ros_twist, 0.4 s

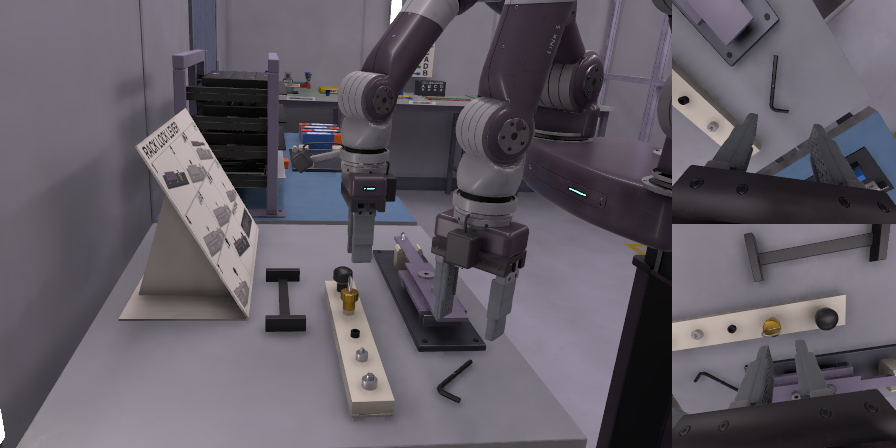R 466 48 119, -1 -1 -100, 3 -100 1, 28. L 362 243 109, 0 -1 -100, -65 76 -1, 60. Base. Camera 603 834 419, -12 -94 -31, -99 11 5

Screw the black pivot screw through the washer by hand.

right_twist: {linear: {x: 0.028, y: 0.177, z: -0.075}, angular: {x: 0.00, y: 0.00, z: 0.44}}
right_gripper: {position: 0.028}
left_twist: {linear: {x: 0.002, y: 0.022, z: -0.030}, angular: {x: -0.01, y: -0.01, z: 0.10}}
left_gripper: {position: 0.060}
cmd_vel: {linear: {x: 0.000, y: 0.000}, angular: {z: 0.000}}
